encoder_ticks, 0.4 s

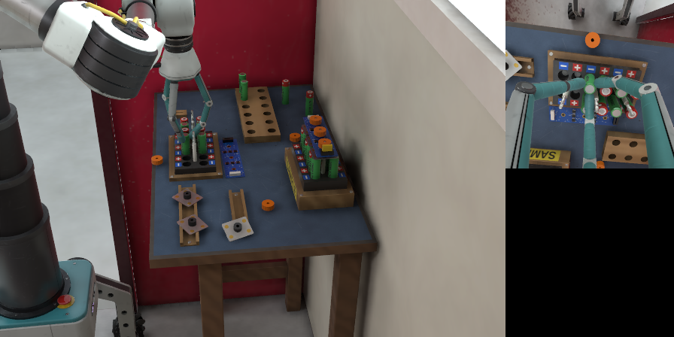R joints 63 34 -96 122 60 -85 24, 415 -42 68, 0 0 -100, 41 91 0, 15, tips 0 -14 199, 12 7 200, -12 7 199. Torso joints 455. Camera 410 -1320 804, 10 83 -55, 99 -12 -1
2768,2438,959,3434,2728,1083,2322,15,0,-14,199,12,7,200,-12,7,199,455

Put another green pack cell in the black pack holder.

2769,2438,960,3434,2729,1083,2322,19,0,-16,199,13,7,200,-14,8,199,455
